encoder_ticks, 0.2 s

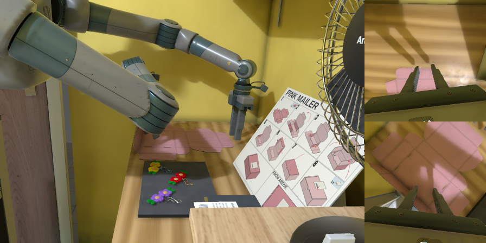R joints 57 -9 -89 101 -138 96 70, 417 236 40, 24 17 -95, 56 -83 -1, 51. L joints 83 24 -106 56 -84 73 41, 747 248 34, -5 0 -100, 16 -99 -1, 40. Torso joints 750. Base. Camera 426 -819 416, 10 95 -30, 100 -9 5
2693,1941,1035,3198,474,3139,2845,51,2988,2327,846,2690,1096,2880,2510,40,750,0,0,2048

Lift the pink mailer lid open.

2699,1926,1021,3174,477,3146,2901,51,2985,2322,843,2687,1079,2845,2532,40,750,0,0,2048
